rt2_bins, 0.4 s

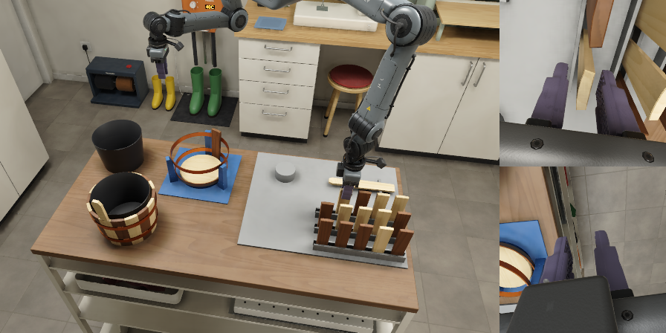R 320 -260 280, 0 0 -100, -72 -70 0, 25. L 144 568 147, 0 0 -100, 77 64 0, 30. Base. Camera 996 1061 1155, -47 -55 -69, -76 65 1

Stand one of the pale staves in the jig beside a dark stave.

0 128 128 128 128 128 128 186 128 128 128 128 128 128 230 128 128 128
